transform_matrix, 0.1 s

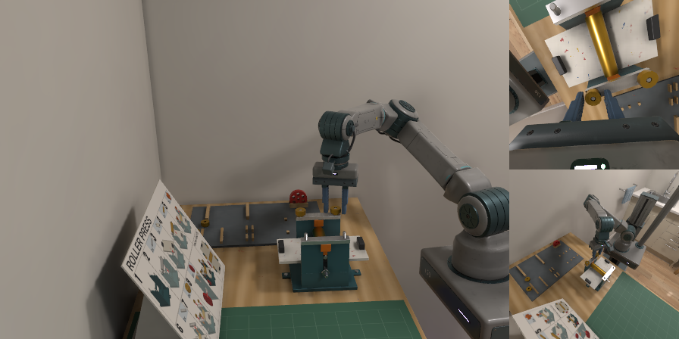R 432 -90 158, 0 0 -100, 92 -39 0, 35. Base. Camera 790 1139 753, -11 -93 -35, -99 14 -4
matrix: 0.386 0.923 -0.004 0.432 0.923 -0.386 -0.005 -0.090 -0.006 -0.002 -1.000 0.158; gripper: 0.035
base: 0.000 0.000 0.000

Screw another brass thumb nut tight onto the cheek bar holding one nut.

matrix: -0.084 0.996 -0.001 0.432 0.996 0.084 -0.006 -0.089 -0.006 -0.002 -1.000 0.158
